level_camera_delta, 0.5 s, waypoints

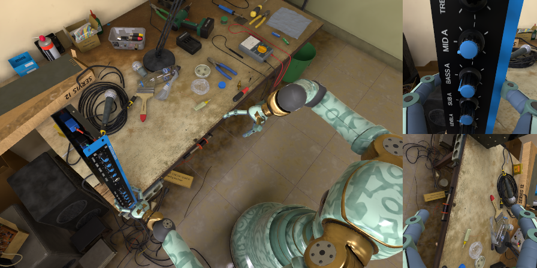R 118 591 346, -68 74 -4, -71 -63 32, 78, tips 0 -45 96, 0 44 97. L -221 766 191, -79 -2 61, 60 12 79, 43, tips 0 29 96, 0 -25 97. Camera 892, 3 88 47, 100 -3 0

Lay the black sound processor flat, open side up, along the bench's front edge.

R454471487533480506499t500500500i500500500 L508499508493500507485t500466487i500545469
